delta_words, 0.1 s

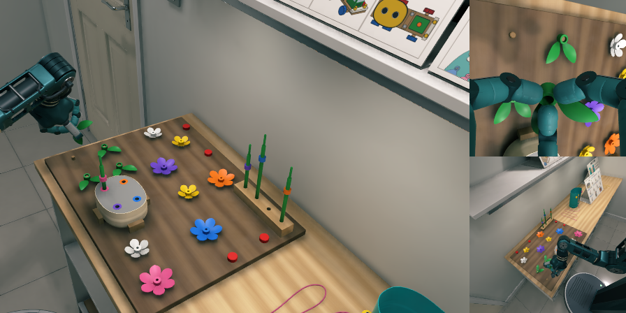R -381 681 972, 19 86 47, 94 -29 16, 13, tips 0 -14 136, 13 7 136, -13 7 135. Base. Camera 1634, 4 61 80, 100 -7 0

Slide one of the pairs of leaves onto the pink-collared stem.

R right 9 up 6 near 10 tipaway 2 ccw 14 tipright 12 close 13t500506496i491494493m509495494 B500500500
